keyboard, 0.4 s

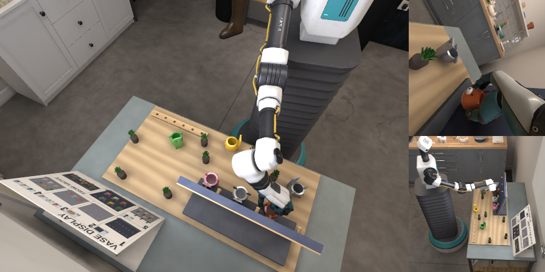R 221 806 190, -2 92 -39, 97 -7 -21, 48, tips 16 13 125, 24 76 126, 6 76 126, -10 43 56, -22 41 51. Base. Camera 914, -1 86 50, 100 1 0

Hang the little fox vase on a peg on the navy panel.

> f1 w1 z35 thumb 0 -20 -1 index 0 23 -1 middle 0 23 -1 ring 0 -3 3 little 1 -2 5
